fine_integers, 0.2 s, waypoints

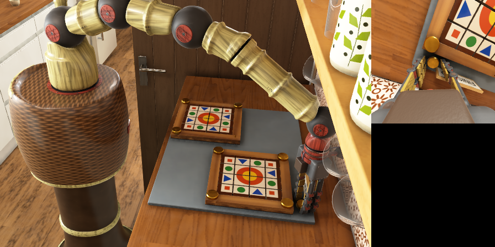R 753 -363 35, 0 0 -100, -25 97 0, 44. Base. Camera 385 -1160 843, 2 83 -55, 100 -2 0
75330,-36291,3502,3999,-31136,-44,4401,0,0,0

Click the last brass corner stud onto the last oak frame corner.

75337,-36287,3482,4000,-31142,-37,2400,-11,-61,0
